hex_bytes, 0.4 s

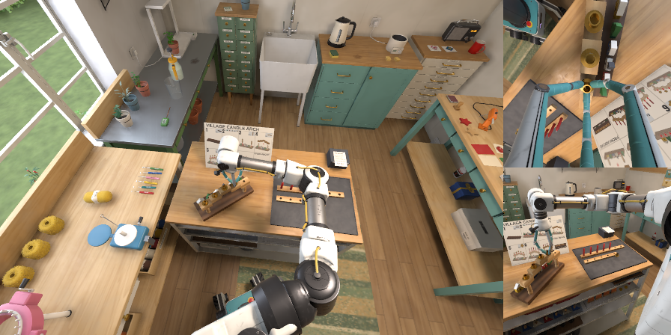R -86 984 563, 2 100 -1, -17 1 99, 14, tips 0 -14 199, 12 7 199, -12 6 200. Base. Camera 1175, 1 83 56, 100 -1 0

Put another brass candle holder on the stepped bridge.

8037FE854800800800FFF800800800800800800800800800800800800
